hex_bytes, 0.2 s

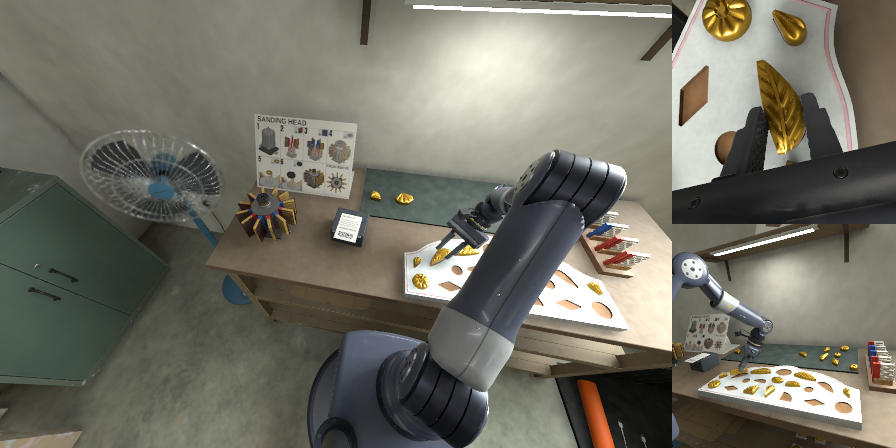R 359 642 385, -52 81 -27, -47 -1 88, 31. Base. Camera 707, 0 79 61, 100 0 0

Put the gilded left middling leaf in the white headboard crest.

7E37F782D800800800BE3800800800
